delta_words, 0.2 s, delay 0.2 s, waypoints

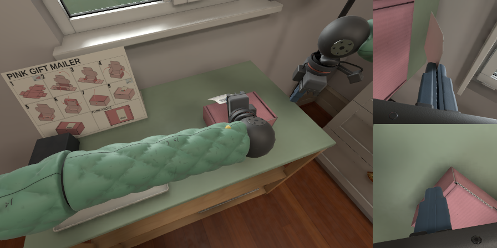R 342 418 405, -3 100 8, -36 6 -93, 0. L 117 396 382, -4 40 92, -13 -91 39, 0. Base. Camera 579, -5 80 60, 100 6 0

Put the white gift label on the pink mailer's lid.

R right 0 ccw 1 open 1 L right 82 down 3 away 22 tipaway 0 B500500500
